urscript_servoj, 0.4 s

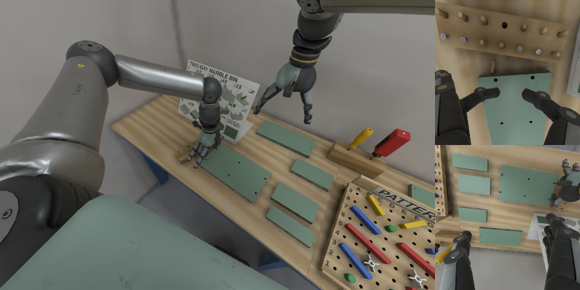R joints 131 -3 -120 74 -72 48 73, 560 23 315, 0 0 -100, 0 100 0, 126, tips 0 -75 145, 23 74 147, 0 74 147, -23 74 147. L joints 101 44 -115 107 -73 1 -50, 502 254 56, 1 5 -100, 93 -37 -1, 34, tips 0 33 130, 23 -98 133, 0 -20 130, -23 -98 133. Torso joints 707. Base. Camera 125 35 628, 57 27 -77, 43 -90 0
servoj([2.2908, -0.0470, -2.0978, 1.2938, -1.2524, 0.8364, 1.2811]) # right
rq_move(0) # right
set_thumb([0.000, -0.075, 0.145]) # right
set_index([0.023, 0.074, 0.147]) # right
set_middle([0.000, 0.074, 0.147]) # right
set_ring([-0.023, 0.074, 0.147]) # right
servoj([1.7610, 0.7594, -2.0147, 1.8643, -1.2706, 0.0106, -0.8642]) # left
rq_move(185) # left
set_thumb([0.000, 0.033, 0.130]) # left
set_index([0.023, -0.098, 0.133]) # left
set_middle([0.000, -0.020, 0.130]) # left
set_ring([-0.023, -0.098, 0.133]) # left
set_torso([0.707])
set_base([0.000, 0.000, 0.0000])

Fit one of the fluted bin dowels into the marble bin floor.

servoj([2.2901, -0.0470, -2.0974, 1.2945, -1.2521, 0.8361, 1.2819]) # right
servoj([1.7604, 0.7543, -2.0198, 1.8440, -1.2799, 0.0028, -0.8628]) # left
rq_move(211) # left
set_thumb([0.000, 0.022, 0.129]) # left
set_index([0.023, -0.102, 0.129]) # left
set_middle([0.000, -0.017, 0.131]) # left
set_ring([-0.023, -0.102, 0.129]) # left
set_base([0.000, 0.000, -0.0002])
